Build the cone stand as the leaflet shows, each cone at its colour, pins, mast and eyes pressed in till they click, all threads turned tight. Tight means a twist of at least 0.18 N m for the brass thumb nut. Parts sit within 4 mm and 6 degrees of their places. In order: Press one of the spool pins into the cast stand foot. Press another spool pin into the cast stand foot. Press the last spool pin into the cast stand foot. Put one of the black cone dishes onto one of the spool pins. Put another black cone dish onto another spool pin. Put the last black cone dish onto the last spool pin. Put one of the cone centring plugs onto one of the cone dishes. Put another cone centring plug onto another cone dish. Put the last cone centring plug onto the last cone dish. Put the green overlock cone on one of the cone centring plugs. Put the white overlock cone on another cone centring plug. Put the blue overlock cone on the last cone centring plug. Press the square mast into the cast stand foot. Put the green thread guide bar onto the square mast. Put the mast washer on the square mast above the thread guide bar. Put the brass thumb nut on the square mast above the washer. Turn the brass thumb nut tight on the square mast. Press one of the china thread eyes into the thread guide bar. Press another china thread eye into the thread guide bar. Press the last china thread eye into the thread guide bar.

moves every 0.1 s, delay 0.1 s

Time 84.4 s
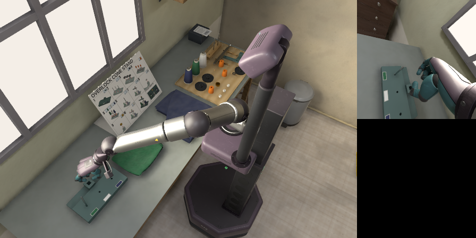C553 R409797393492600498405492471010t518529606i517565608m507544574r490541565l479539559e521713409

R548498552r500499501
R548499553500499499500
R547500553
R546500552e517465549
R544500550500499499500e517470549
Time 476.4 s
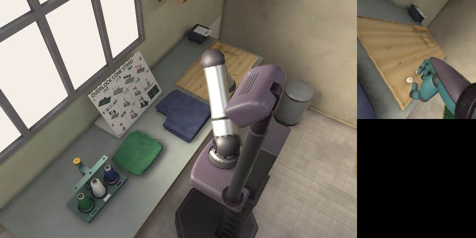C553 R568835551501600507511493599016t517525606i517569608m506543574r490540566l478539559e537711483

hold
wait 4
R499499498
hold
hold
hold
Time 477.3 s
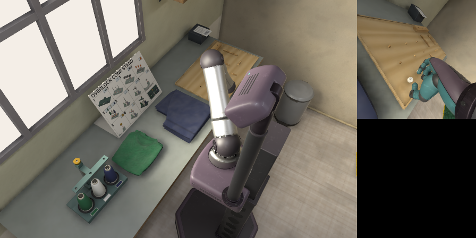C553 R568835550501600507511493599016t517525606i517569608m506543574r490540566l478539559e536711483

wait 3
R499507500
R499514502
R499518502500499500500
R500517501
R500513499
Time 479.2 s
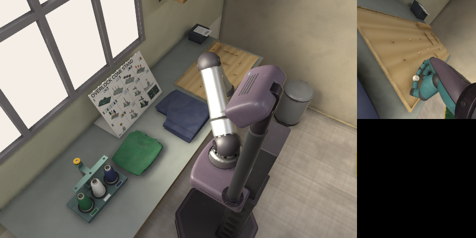C553 R567843551501600507510493599007t518530606i518561608m506543574r490540566l478539559e534718488

Rt500503500i500499500
Rt500501499i500498499
Rt501503498i501495497m500500497r500500498l501500498
Rt501506496i502492495r500500497
R500498499t500507497i501492496m500500497r500500497l501500497
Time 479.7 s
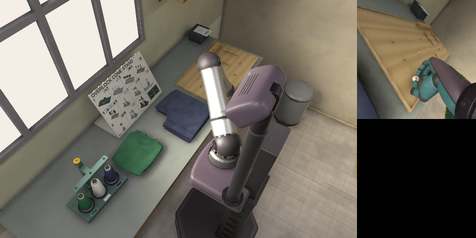C553 R567843551501600507510493599005t518532606i519560608m506544573r490540565l479539558e534718488

R500492499t500508497i501490496m500500497r500500497
R500483498m500500497r500500497l501500498
R497471495500498501500m500500497r500500497l500500498e506475484
R492462490500496501500i502491495m500500497r500500497l500500498e507466475
R483455481500494500500e504458465
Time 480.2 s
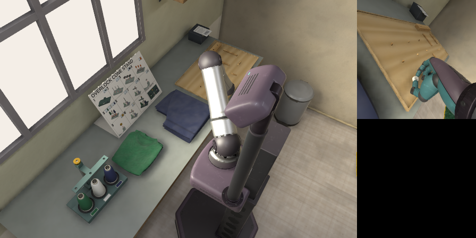C553 R567836551500600507509493599005t518532607i518559609m506544568r490540561l479540555e536711483

R473454472500493500500t500508495m500500497r500501497l500501498
R465458463500493500500
R459464457500492500500m500500497l500501498
R456471454500492500500
R454476452500491500500m500501498r500501499l500501499
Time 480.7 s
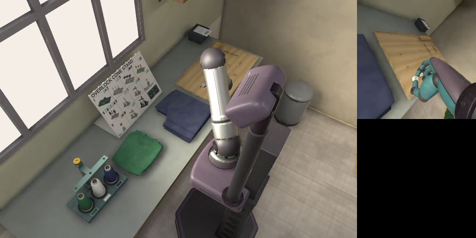C553 R552817535500600508498492600004t518532607i518560609m506544564r490541557l478541552e533694463

R454481451500491500500
R453484451499491500500
R453486451499491500500r499501499
R452487451499491500500
R453487451500490501500
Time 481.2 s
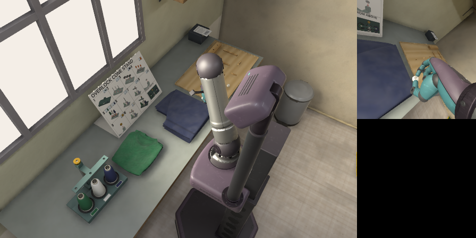C553 R531810515499600507484493598005t518532607i518560609m506545562r490542556l478542551e529684442

R453487451500490501500
R456488454500491501500
R459489457499492500500
R462490461499492500500
R465490463499492500500
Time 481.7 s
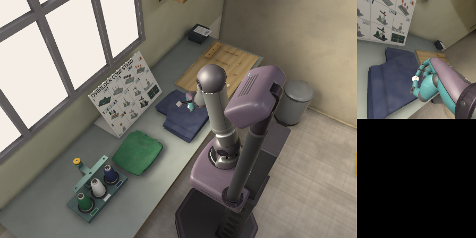C553 R514806497498600507473492596005t518532607i518560609m506545562r490542556l478542551e530680422

R467491465500492500500
R468491466500492500500
R467491466500491500500
R466490465500491500500
R462489462500490500500
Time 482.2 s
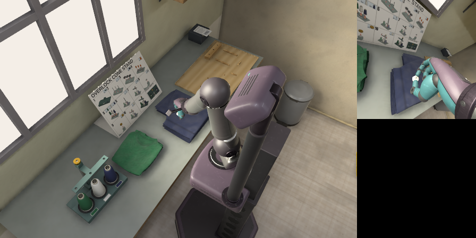C553 R498801481497600507460493592005t518532607i518560609m506545562r490542556l478542551e532680405

R458488457500488500500
R454487453500486501500
R453487451499484501500
R453487451499483501500
R453487452499482500500
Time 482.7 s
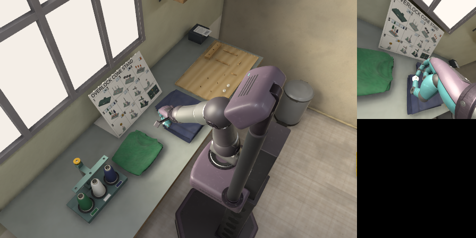C553 R480797463496600507445492583005t518532607i518560609m506545562r490542556l478542551e536683388

R453487452500482500500
R453486452500481500500
R453486452500481500500
R453486452499481500500
R453487452499481500500
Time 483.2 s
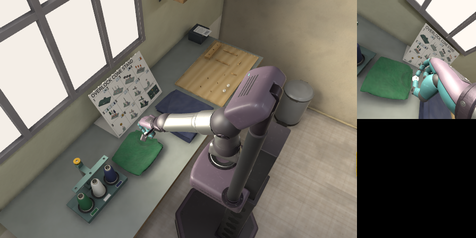C553 R460791442495600506424492565005t518532607i518560609m506545562r490542556l478542551e539684383

R453487452499481501500
R453486452500481501500
R453486452500482501500
R453486452500482500500
R453486452499483500500
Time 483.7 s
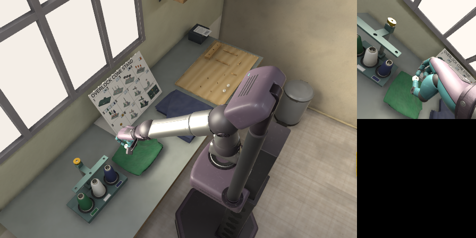C553 R437785419494600504408493539005t518532607i518560609m506545562r490542556l478542551e535685385

R453486453499484500500
R454486453499485501500
R454487452499485501500
R454486452499486501500
R453489452500488500500
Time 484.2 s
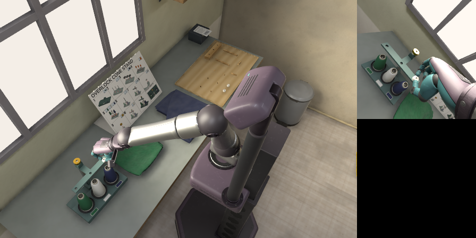C553 R416779398493600502402493517005t518532607i518560609m506545562r490542556l478542551e525687386

R453491452500489500500
R456499454500491501500
R461506460499492501500
R471515470499494501500
R481520480499496501500
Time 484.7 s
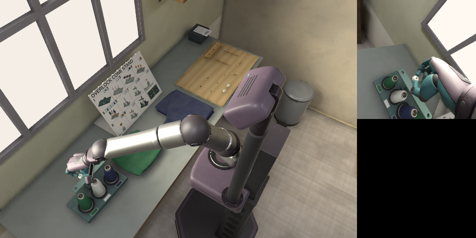C553 R398780379493600501400493504005t518532607i518560609m506545562r490542556l478542551e511696381

R491520490500497501500
R497515496
R500508499
hold
hold
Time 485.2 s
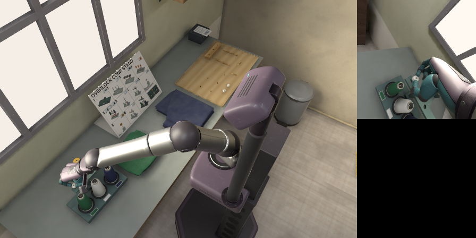C553 R395786377493600501400493501005t518532607i518560609m506545562r490542556l478542551e507699380

hold
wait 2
R503499502
Rt501507496i502490494r500501500
hold
hold
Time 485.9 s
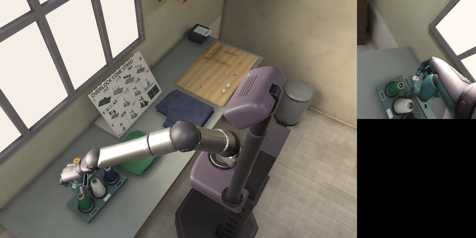C553 R395786377492600501400492501005t519532607i519560609m506545562r490543556l478542551e507699381

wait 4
R502499500499500500500
R502500500
R502501500498500500500
R501503500498500500500
R501504500
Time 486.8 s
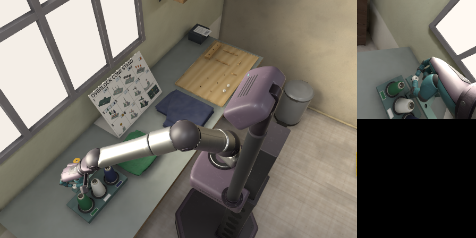C553 R395787376493600500400493501005t519532607i519560609m506545562r490543556l478542551e507699382

R501504500
R502504500
R502503500
R502504501
R501504501
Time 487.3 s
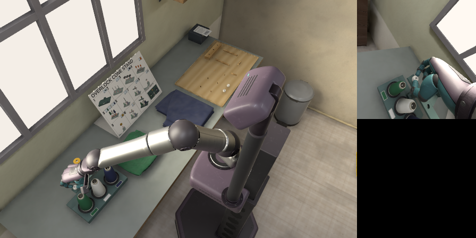C553 R395789376493600499400493501005t519532607i519560609m506545562r490543556l478542551e506699382

R501504501
hold
hold
hold
hold
Rt500509495i501488492m500500501
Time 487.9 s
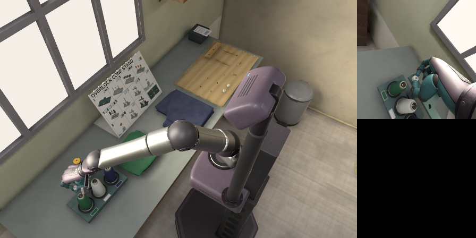C553 R395790376493600499400493501005t519532607i519560609m506545562r490543556l478542551e505700382

R502501500t500515492i502483489
R502503500t501517490i504482487
R502504501t501519490i504481487
R502506501m500500499
R502507501i504480487
